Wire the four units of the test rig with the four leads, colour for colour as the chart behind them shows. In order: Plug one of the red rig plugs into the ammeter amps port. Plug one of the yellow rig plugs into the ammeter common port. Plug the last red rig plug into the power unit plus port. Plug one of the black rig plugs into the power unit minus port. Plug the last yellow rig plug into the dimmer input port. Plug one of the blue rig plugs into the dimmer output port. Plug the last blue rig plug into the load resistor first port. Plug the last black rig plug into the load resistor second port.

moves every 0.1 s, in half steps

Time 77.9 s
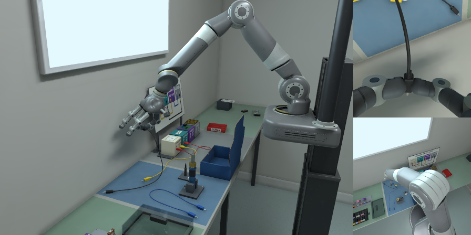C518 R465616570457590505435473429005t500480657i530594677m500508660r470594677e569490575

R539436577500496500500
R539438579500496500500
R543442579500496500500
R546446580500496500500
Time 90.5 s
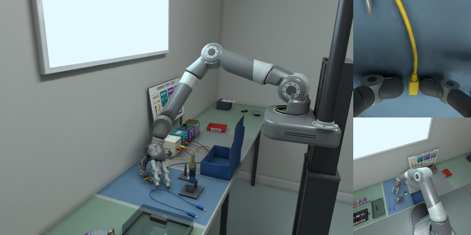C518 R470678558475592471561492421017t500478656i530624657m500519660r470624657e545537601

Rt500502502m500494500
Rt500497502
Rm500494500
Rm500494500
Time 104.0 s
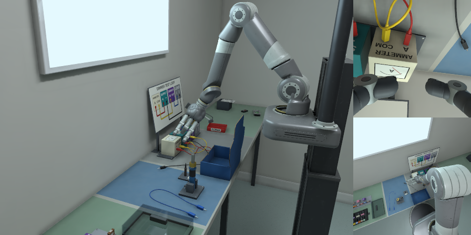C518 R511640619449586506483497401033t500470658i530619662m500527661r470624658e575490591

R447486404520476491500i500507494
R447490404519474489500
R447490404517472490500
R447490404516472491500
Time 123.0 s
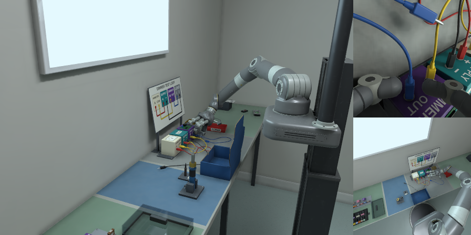C518 R535668680449570450470431434024t500475657i530624657m500523660r470624658e618556656

R512482505502500499500t500498500m500502500r500501499
R524464509503500498500
R531452510513496495500
R532452503523494492500
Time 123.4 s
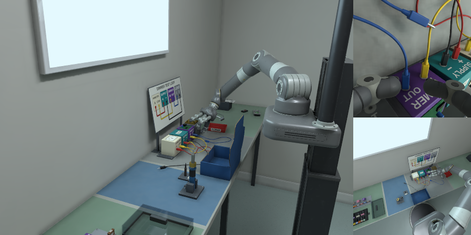C518 R540660682452575454470437429027t500474657i530624657m500524660r470623658e621548655

R524460493528492489500r500502498
R516476484531490487500
R508488477531488487500
R504494475531488487500
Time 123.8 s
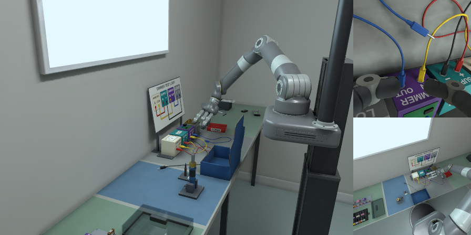C518 R543656679462588470471458414028t500473657i530624657m500525660r470623659e621529649

R504498475531488487500
R502500476532486488500
R503506477531482494500
R502510480526480501500
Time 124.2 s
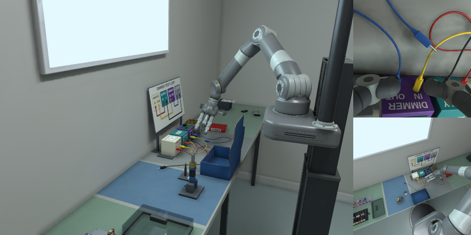C518 R544657674470595488480482404028t500473657i530624657m500525660r470623659e615516642

R508514486518476511500
R512514489512472516500
R521512484508470514500e572526521
R527512475507470508500e567524517
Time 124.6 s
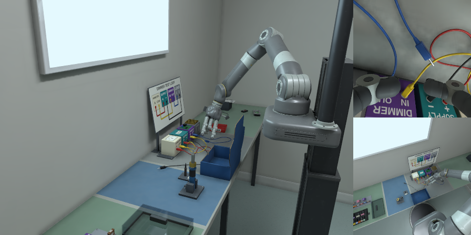C518 R548660670463593490503490401028t500473657i530624657m500525660r470623659e624518645

R524526477504478502500e544530516
R514540488501488502500e522538518
R504530495e510528513
hold
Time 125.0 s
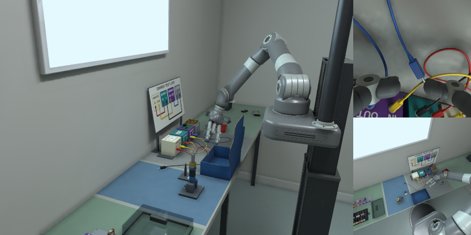C518 R550666668463592488511491401028t500473657i530624657m500525660r470623659e631525648

hold
hold
R502506499495492503500e529528511
R503512498490486510500
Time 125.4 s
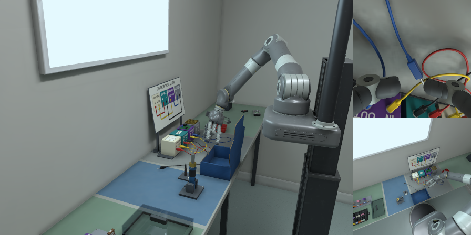C518 R550666667462591484515489402028t500473657i530624657m500525660r470623659e633527649

R509516499487484514500e575582522
R508516498487482517500e579590517
R502518496489486513500e553576511
R497520495495494507500e527554507
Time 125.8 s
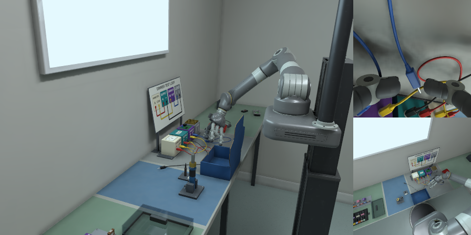C518 R551670667456585472527483405028t500473657i530624657m500525660r470623659e647544653

R493522492498498504500e512536505
R494520494e506526503
R498512497t500500501
hold
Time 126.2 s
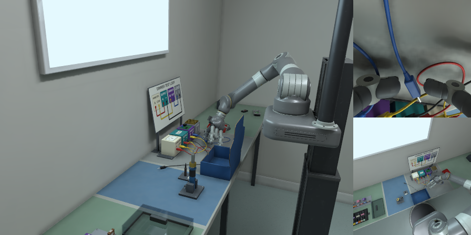C518 R550673666455584471528483406028t500473658i530624657m500525660r470623659e649550653

hold
R502500499
R503498501t500504500m500496500r500502498e511506499
R503498501t500505500m500495500
Rm500495500
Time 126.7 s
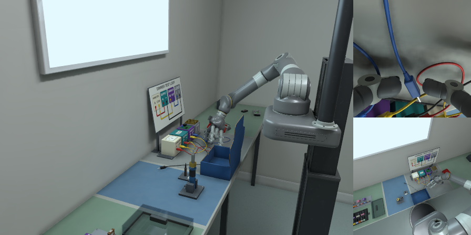C518 R551673666455585471528483405023t500476658i530624657m500522660r470622659e650551653

Rt500504500m500495500
Rt500503500m500495500
Rt500503500m500495500
Rt500504500m500495500
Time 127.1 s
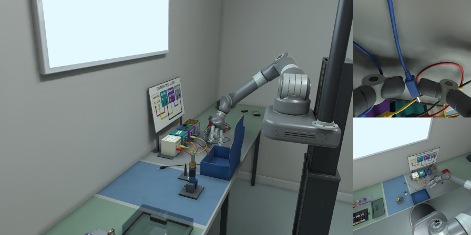C518 R551673666455585471528483405014t500479658i530624657m500517660r470622659e650551653

Rm500495500
Rt500500499m500499499
Rt500509495i500497503m500485492r500501499
Rt500517489i500493506m500473481r500497502
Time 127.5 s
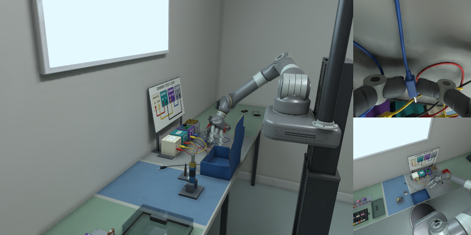C518 R551673666455585471528483405009t500481658i530624657m500514660r470622660e650551653

Rt500523485m500465473r500493505
R500496500t500522486i500492506r500492506
R500480500i500492506r500494504
R500462500i500492506r500498502
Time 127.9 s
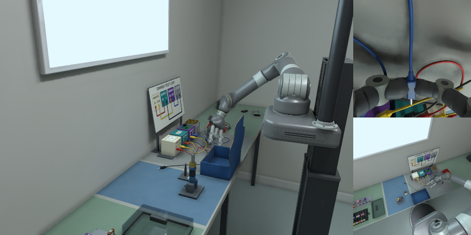C518 R551671666455585471528482405005t500484656i530615665m500512659r470609670e651549653

R500454500i500492505m500466474
R502458499i500492505r500502499
R500476500i500492505
R500492500i500492505
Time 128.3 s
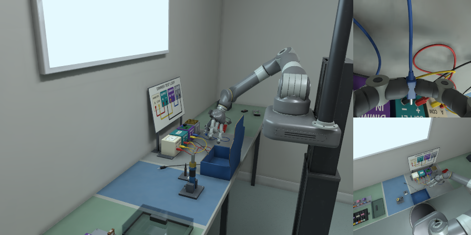C518 R551663666455585472527483405005t500484656i530606671m500512659r470609670e652543652

Ri500492504
hold
hold
Ri500496501
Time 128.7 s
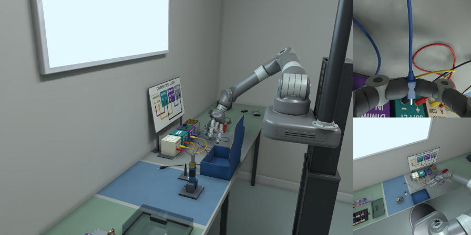C518 R551663666455585471528483405005t500484656i530598675m500512659r470607671e652544652

R500498500e501502497
Re502506496
Re504508495
Re505508493
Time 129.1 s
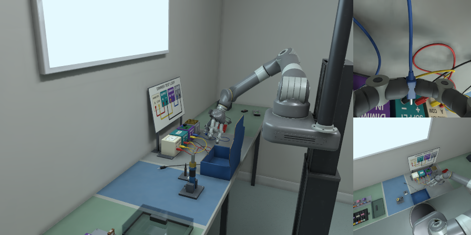C518 R551663666455585471528483405005t500484656i530594676m500512659r470607671e653544651

Re506512490
Re506514490
R500498500e506514490
Re506514490
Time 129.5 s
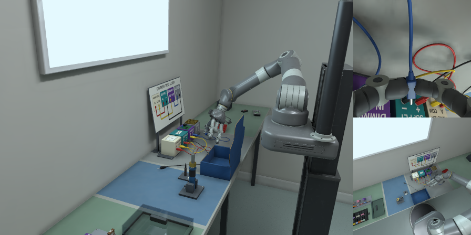C518 R551663666455585471527483405005t500484656i530594676m500512659r470607671e654547649

Re506516490
R500500500e505514493
Re505514493
Re503512494
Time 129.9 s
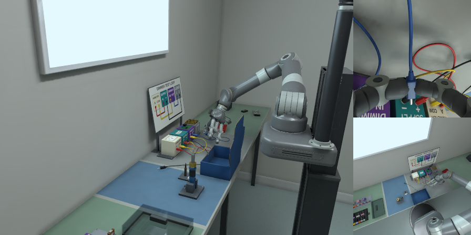C518 R551663666455585471527483405005t500484656i530594676m500512659r470607671e655550647

R500502500e501510495
Re501506497
hold
hold
R500500500
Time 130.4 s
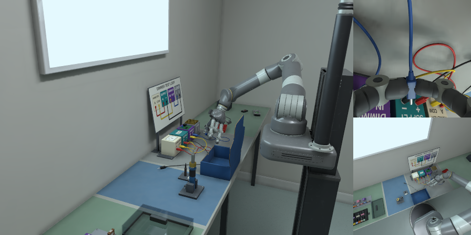C518 R551663666455585471528483405005t500484656i530594676m500512659r470607671e655551646

R500498507492506498500
R503492517484512496500
R503490526477516492500
R505490529473518490500
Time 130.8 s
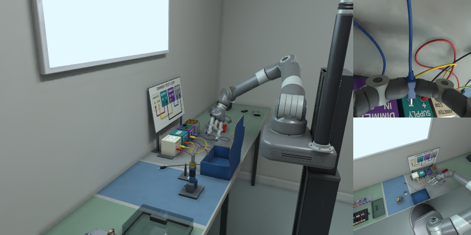C518 R551661669455583466519472406005t500484656i530594676m500512659r470607671e654553647

R503492530473520490500
R503492530473520490500
R505494529472518488500
R505496529472518488500
